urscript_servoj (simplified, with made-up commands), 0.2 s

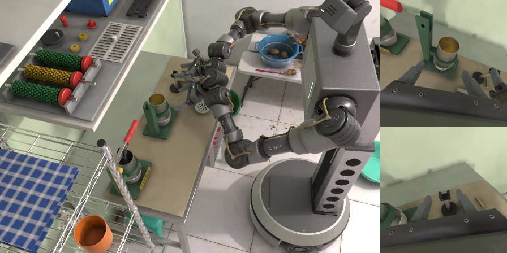R joints 62 35 -78 105 -32 -87 120, 668 -239 147, 86 -29 -42, -32 -95 0, 60. L joints 48 -1 -50 97 -22 -95 70, 634 -26 191, 77 -2 -64, -3 -100 0, 92. Torso joints 762. Base. Camera 379 970 1371, 13 -58 -80, -99 -12 -7
right: servoj([1.0848, 0.6022, -1.3684, 1.8248, -0.5617, -1.5102, 2.0889])
right: rq_move(116)
left: servoj([0.8300, -0.0182, -0.8651, 1.6886, -0.3815, -1.6612, 1.2261])
left: rq_move(41)
set_torso([0.762])
set_base([0.000, 0.000, 0.0000])

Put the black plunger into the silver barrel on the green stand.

right: servoj([1.1206, 0.5980, -1.4319, 1.7914, -0.5424, -1.4802, 2.1186])
left: servoj([0.8300, -0.0181, -0.8649, 1.6878, -0.3814, -1.6603, 1.2260])
set_base([0.000, 0.000, 0.0003])
